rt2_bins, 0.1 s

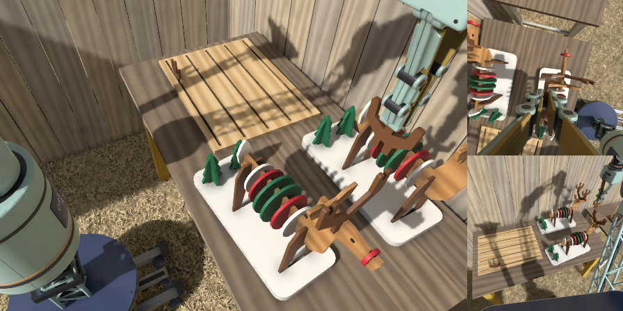R 724 -486 546, 1 2 -100, -100 -9 -1, 7. Base. Camera 336 -698 875, 31 57 -76, 89 -46 1

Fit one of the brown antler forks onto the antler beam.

0 129 123 122 128 128 128 255 128 128 128
